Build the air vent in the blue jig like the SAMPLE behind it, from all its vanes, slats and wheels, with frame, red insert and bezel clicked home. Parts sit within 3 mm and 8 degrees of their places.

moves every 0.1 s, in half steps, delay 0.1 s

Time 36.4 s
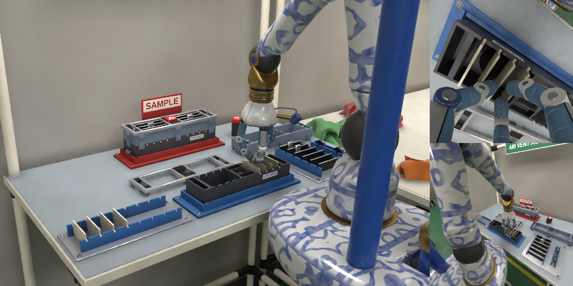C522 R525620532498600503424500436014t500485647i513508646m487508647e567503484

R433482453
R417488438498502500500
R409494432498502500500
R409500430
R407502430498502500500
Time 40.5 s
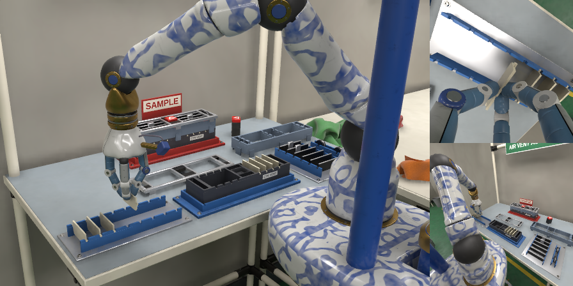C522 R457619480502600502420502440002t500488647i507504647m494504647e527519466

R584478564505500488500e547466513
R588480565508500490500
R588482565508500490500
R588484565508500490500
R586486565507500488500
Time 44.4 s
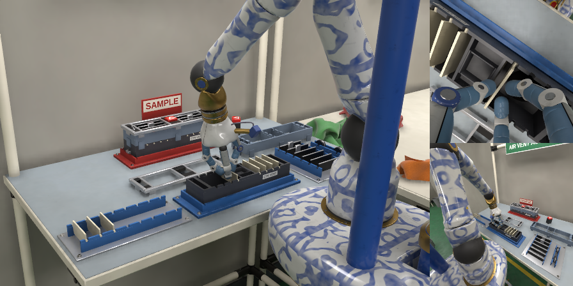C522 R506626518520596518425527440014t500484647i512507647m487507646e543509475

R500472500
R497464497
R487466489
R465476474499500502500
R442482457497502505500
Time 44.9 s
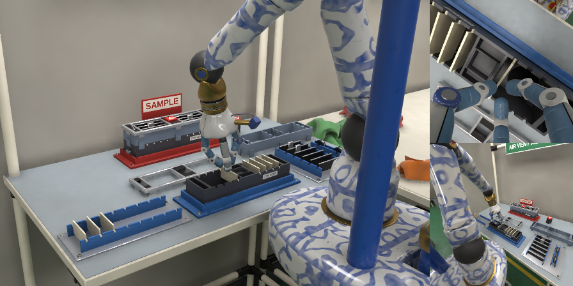C522 R504619516520596518425527440014t500485647i513507647m487508646e548507475

R424490444493502506500
R417496438492500508500
R412502437492500508500e459520475
R412504435492502510500
R411506433492502510500
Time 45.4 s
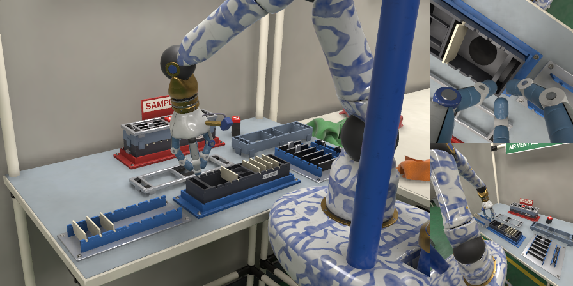C522 R484618501514598512423519439014t500485647i513507647m487508646e538512469

R412508435492502510500
R412510435490500511500
R412510435490500511500
R414510437490500511500e456534480
R414514437493502512500
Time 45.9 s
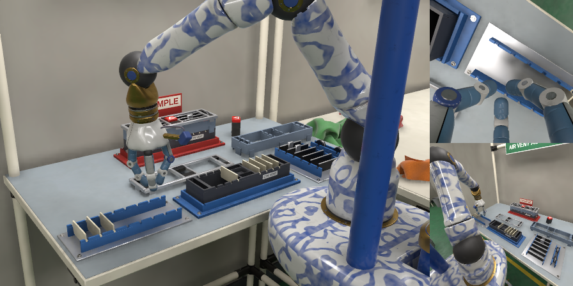C522 R461620483507600505421509439014t500485647i513507647m487508646e526520465

R417520440492502510500
R427526446494500508500
R443532461496500507500
R468536477
R488534493
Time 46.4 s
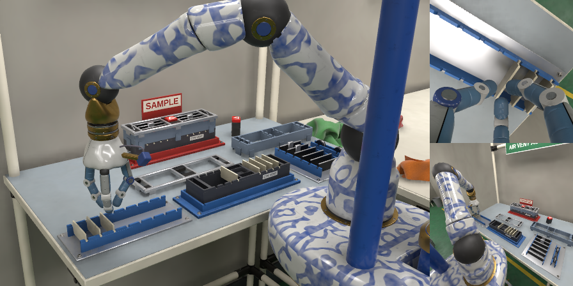C522 R443627469501600500420501439014t500485647i513507647m487508646e516530461

R498534499
R500526500
hold
R500502502
hold
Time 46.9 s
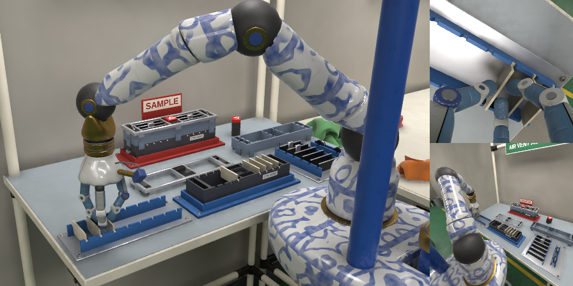C522 R442633469500600500420500440014t500485647i513507647m487508646e514532461

hold
Rt500505500i495497500m504498500
hold
Rt500505500i495497500
Rt500501500i494497499m504498500
Ri494496499m504497500
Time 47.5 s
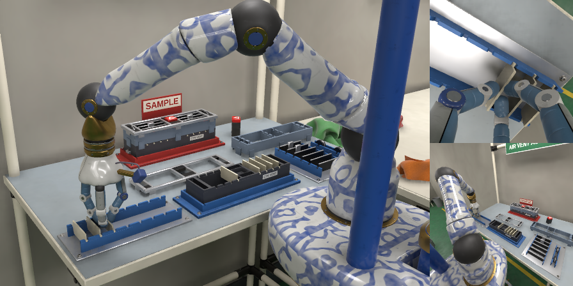C522 R442633469500600500420500440006t500489647i509506648m490506647e514532461

Rt500500499m504497500
Rm505497500
Rt500504498i496497497m503498498
R500488500t500505498
R500470500
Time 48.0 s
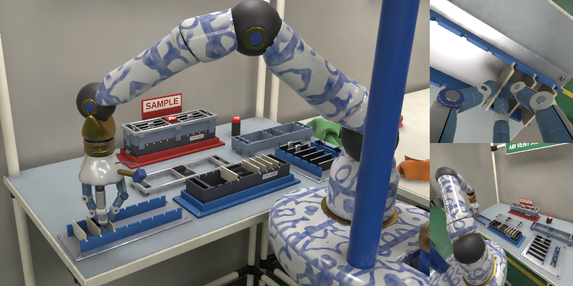C522 R442632469500600500420500440002t500488647i506504648m493504647e514531461

R503456503
R510454506e518480500
R525458519498500500500e530468505
R550462535497500505500t500503499e548452519
R571468553494500508500e565440531
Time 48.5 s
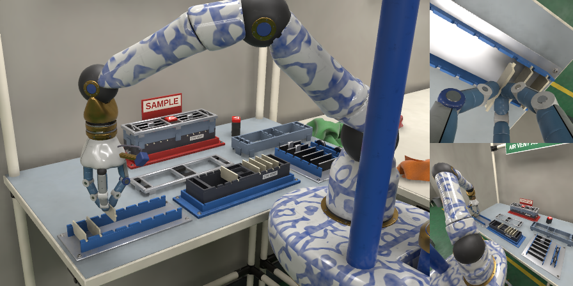C522 R447621473498600499420498440002t500489647i506504647m492505647e522524463

R583474562492500508500
R589478567494500508500
R591482568494500508500
R591486568492500508500
R591488568492500508500
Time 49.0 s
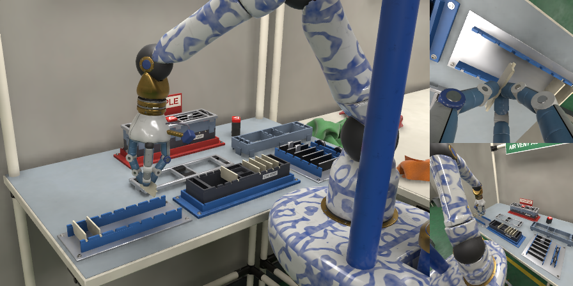C522 R467616488490599493421488440002t500488647i506504647m492505647e542509475

R591490568494500510500
R591492566494500508500
R583500562493500506500
R573508554495500505500
R551518539
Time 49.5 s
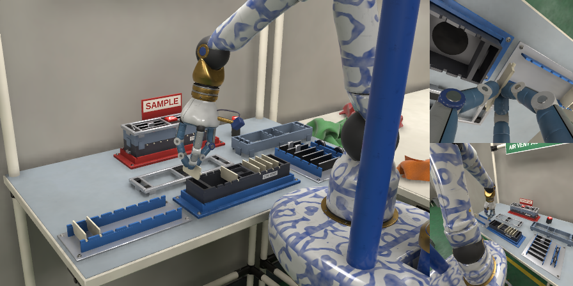C522 R490614505482597486422477441002t500488647i506504647m492505647e559504482

R526528522500500500500
R508526508
R502514501
R502502500500500500500
hold
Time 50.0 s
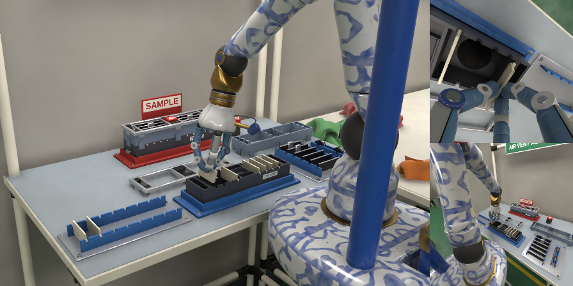C522 R495619509481597485423476441002t500488647i506504647m492505647e557504483

hold
R498512499
R498522499500502498500
R498524499
R500518500e479504497
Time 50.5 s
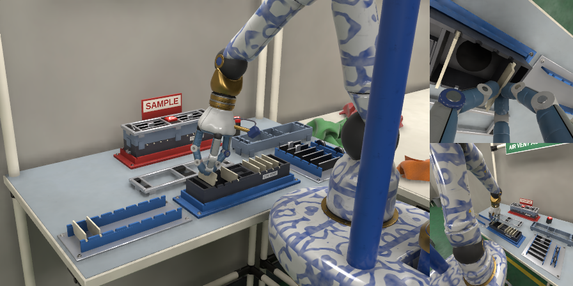C522 R495622509482597485422476442002t500488647i506504647m492505647e554505484

R500514500
R500512500500500498500
R500508500
R500502500500500500500
hold
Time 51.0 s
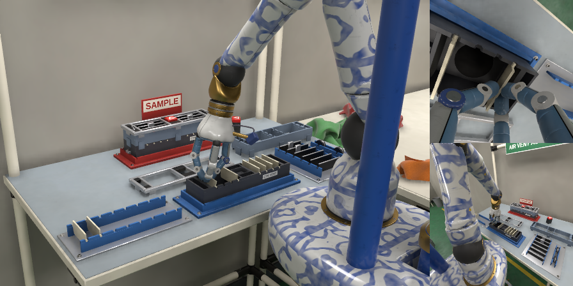C522 R495625509483597485422477442002t500488647i506504647m492505647e551506483

hold
Rt500502499i498498499m501499499
Rt500499500i499500500m500499500
Ri501501500m499500500
Rt500498500i502501500m498501500
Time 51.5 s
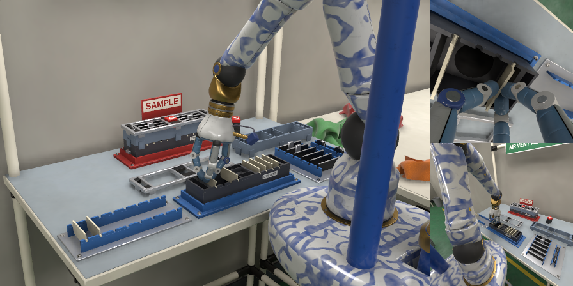C522 R495625509482597485422477442004t500487647i506504647m492505647e551506483

Rt500498500i503501500m498502500
Rt500497500i503501500m497502500
Rt500497500i505503500m496502500
Rt500499500i505503500
Ri504502500
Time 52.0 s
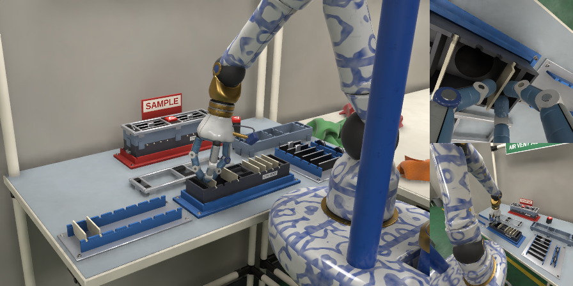C522 R495625509482597485422477442014t500484647i512507647m487507647e551506483

hold
R500490500
R500470500t500501500
R495460495
R485462487
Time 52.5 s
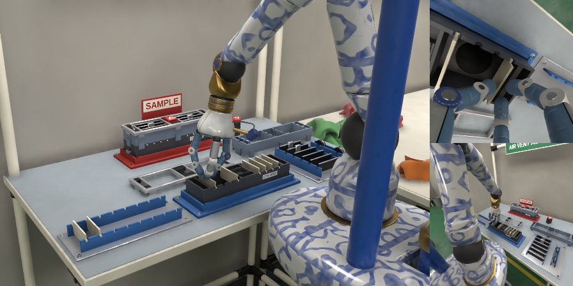C522 R494620508482597485422477442014t500485647i513508647m487507647e555505483

R463474474501500498500
R437484454503500495500
R417492438506500492500
R407498432506500492500
R407504432506500492500e431528461
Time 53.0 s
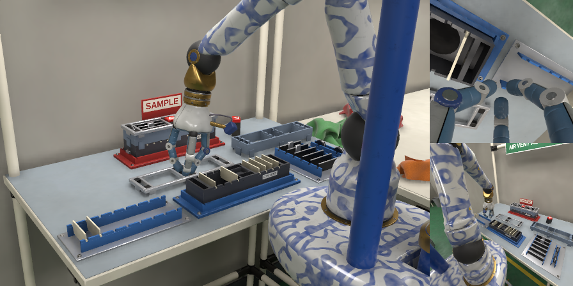C522 R478617496487599489421483441014t500485647i513508647m487507647e547507478

R407506430506498492500e427534456
R406508428508498492500e427540454
R407510432507500494500e428546458
R407514432507500494500
R407516432506500492500
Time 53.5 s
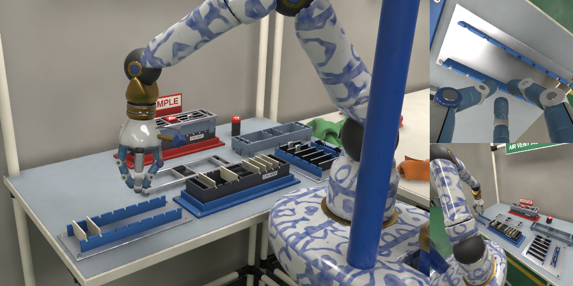C522 R454619478495600496420494440014t500485647i513508647m487507647e528519466

R412520435507500494500
R420526443505500497500
R442532457503500497500
R465538476
R485538491
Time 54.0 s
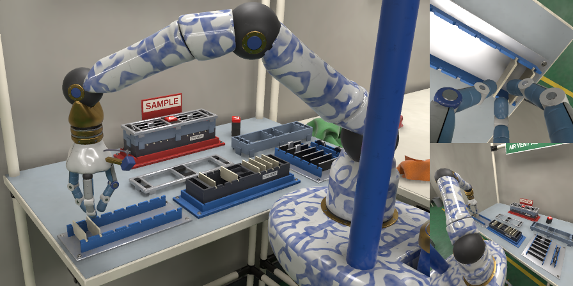C522 R436627465501600501420501440014t500485647i513508647m487507647e512535460

R498536499
R500526500
R500514502
R500502502
hold
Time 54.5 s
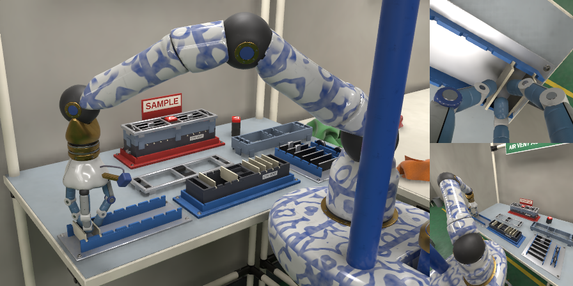C522 R436633465500600500420500440014t500485647i513508647m487507647e510537459

hold
hold
Rt500504500i497498500m503499500
Rt500506500i495497500m505497500
Rt500507500
Rt500507499i494497499m505497499
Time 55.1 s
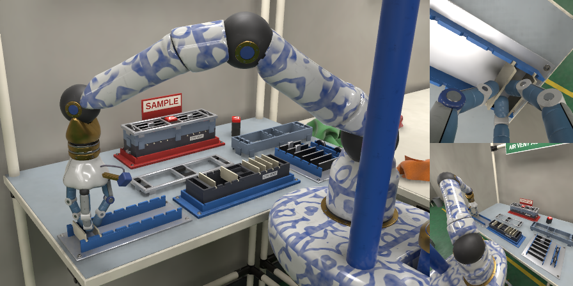C522 R436632465500600500420500440007t500489648i510506648m490506647e510537460

Rt500501499i494496499m506497499
Ri494496499m506496499
Rt500504498i498498499m502498499
Rt500507497i497497497m502498497
R500496500
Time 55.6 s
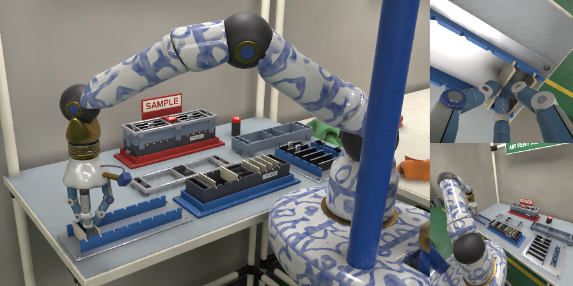C522 R436632465500600500420500440003t500489648i507505648m493505647e510537460

R500480500e507494494
R502462500
R507456502
R513458511
R533462527
